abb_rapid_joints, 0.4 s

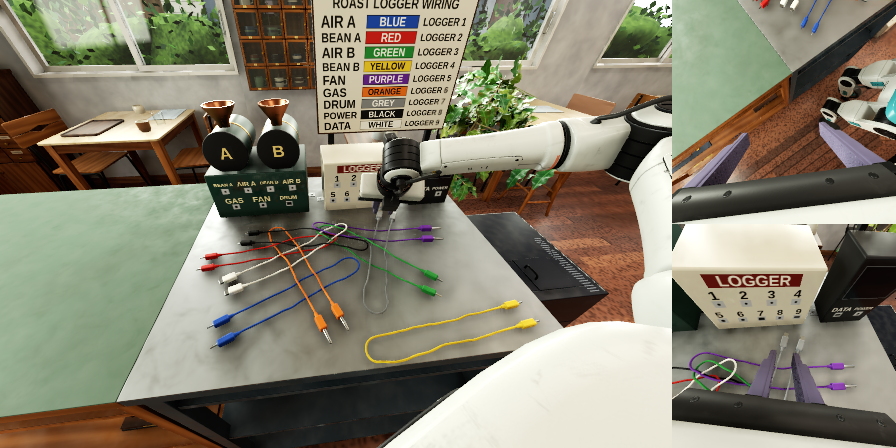R joints 113 64 -121 113 -122 75 92, 535 -404 921, 48 -35 -81, -59 -81 0, 29. L joints 94 97 -68 121 -70 98 -22, 327 392 1021, 16 -20 -97, -77 -64 0, 128. Torso joints 324. Base. Head -29 40. Camera 144 -41 1303, 67 -37 -64, -49 -87 0
T_ROB_R: MoveAbsJ [112.8,63.5,-121.3,113.1,-122.2,74.7,92.1], vmax, fine, tool0;
T_ROB_R: g_MoveTo 28.7;
T_ROB_L: MoveAbsJ [93.9,97.2,-68.4,121.5,-70.4,98.0,-21.9], vmax, fine, tool0;
T_ROB_L: g_MoveTo 128.0;
Set_torso [324.4];
Set_base [0.0,0.0,0.0];
Set_head [-29.0,40.1];

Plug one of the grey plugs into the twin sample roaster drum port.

T_ROB_R: MoveAbsJ [109.4,58.6,-121.3,109.7,-124.5,76.6,100.9], vmax, fine, tool0;
